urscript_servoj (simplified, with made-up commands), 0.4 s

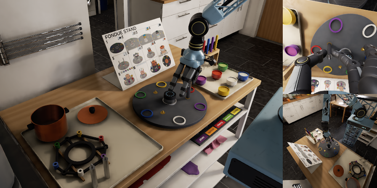R joints 69 52 53 121 -65 43 -61, 554 -248 110, 1 1 -100, 2 100 1, 11, tips 0 -20 175, 30 109 169, 0 14 176, -30 110 169. Torso joints 643. Camera 71 637 727, 55 -61 -57, -74 -67 0
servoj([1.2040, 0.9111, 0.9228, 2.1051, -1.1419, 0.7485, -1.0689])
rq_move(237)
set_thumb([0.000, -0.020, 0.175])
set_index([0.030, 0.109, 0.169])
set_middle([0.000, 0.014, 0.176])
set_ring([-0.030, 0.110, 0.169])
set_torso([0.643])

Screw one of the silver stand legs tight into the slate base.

servoj([1.1099, 0.8332, 0.7970, 2.1041, -1.0221, 0.6581, -0.4178])
rq_move(255)
set_thumb([0.000, 0.003, 0.165])
set_index([0.030, 0.095, 0.175])
set_middle([0.000, -0.017, 0.159])
set_ring([-0.030, 0.100, 0.174])
set_torso([0.644])
